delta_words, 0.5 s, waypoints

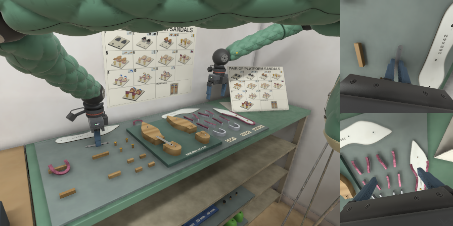R 271 308 1054, 0 100 0, 80 0 60, 110. L -276 420 695, 0 100 0, -45 0 89, 11. Camera 441, 2 37 93, 100 -4 0

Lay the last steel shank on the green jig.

R left 1 L right 13 up 32 away 3 cw 3 close 11
